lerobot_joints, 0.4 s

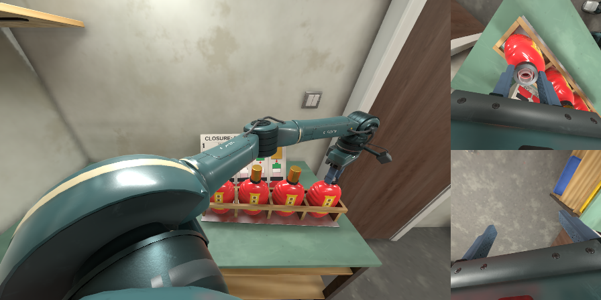R joints -23 125 34 115 -59 82 -140, 377 -299 343, 0 0 -100, 0 100 0, 110. L joints 87 19 -81 46 -98 94 -66, 625 192 216, 0 0 -100, -100 5 0, 40. Torso joints 443. Base. Head 56 32. Camera 79 74 592, 47 70 -54, 83 -56 0
{"right_j1.pos": -22.7, "right_j2.pos": 124.8, "right_j3.pos": 33.5, "right_j4.pos": 115.4, "right_j5.pos": -58.6, "right_j6.pos": 82.0, "right_j7.pos": -139.9, "right_grip.pos": 100, "left_j1.pos": 87.1, "left_j2.pos": 18.9, "left_j3.pos": -80.8, "left_j4.pos": 46.5, "left_j5.pos": -97.8, "left_j6.pos": 94.2, "left_j7.pos": -65.7, "left_grip.pos": 37, "t1.pos": 442.6, "forward.pos": 0.0, "left.pos": 0.0, "turn_left.pos": 0.0, "pan.pos": 56.0, "tilt.pos": 32.4}

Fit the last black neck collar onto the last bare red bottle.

{"right_j1.pos": -22.7, "right_j2.pos": 124.8, "right_j3.pos": 33.5, "right_j4.pos": 115.4, "right_j5.pos": -58.6, "right_j6.pos": 82.0, "right_j7.pos": -139.9, "right_grip.pos": 100, "left_j1.pos": 86.3, "left_j2.pos": 18.9, "left_j3.pos": -81.0, "left_j4.pos": 46.5, "left_j5.pos": -98.0, "left_j6.pos": 93.3, "left_j7.pos": -65.7, "left_grip.pos": 34, "t1.pos": 442.6, "forward.pos": -0.1, "left.pos": 0.0, "turn_left.pos": 0.0, "pan.pos": 55.9, "tilt.pos": 32.5}
